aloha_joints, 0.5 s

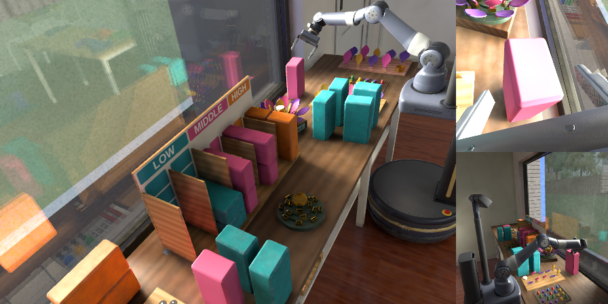R joints 10 63 33 51 79 58, 751 50 266, 25 73 -63, 90 6 43, 105. Torso joints 576. Base. Camera -77 1894 1094, 51 -62 -60, -83 -54 -16
[0.177, 1.106, 0.568, 0.895, 1.385, 1.005, 0.96, 0.576, 0.000, 0.000, 0.000]

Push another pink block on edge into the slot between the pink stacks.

[0.184, 1.122, 0.544, 0.893, 1.399, 0.989, 0.96, 0.576, 0.000, 0.000, 0.000]
